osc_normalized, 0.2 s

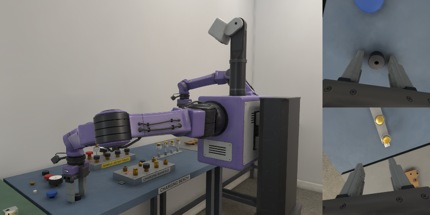R 577 -385 238, 0 0 -100, 98 -18 0, 50. L 477 451 16, 0 0 -100, 31 -95 0, 50. Base. Camera -340 908 405, 65 -75 -6, -76 -65 0

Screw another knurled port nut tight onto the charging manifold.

[0.000, 0.000, 0.000, 0.000, 0.000, 0.000, -0.05, 0.001, 0.001, -0.002, 0.000, 0.000, 0.000, 0.79, 0.000, 0.000, 0.000]
